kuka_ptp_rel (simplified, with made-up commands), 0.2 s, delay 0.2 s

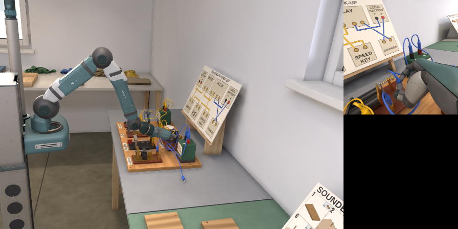R joints 10 41 119 -44 66, 672 -66 90, 69 44 -57, 55 -84 2, 1, tips 17 35 106, 20 58 109, 6 45 63. Torso joints 649. Base. Camera 38 -1443 755, 39 86 -33, 92 -39 7

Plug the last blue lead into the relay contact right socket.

PTP_REL {A1 0.01, A2 0.66, A3 -0.21, A4 -0.66, A5 0.26}
GRIP(0.0)
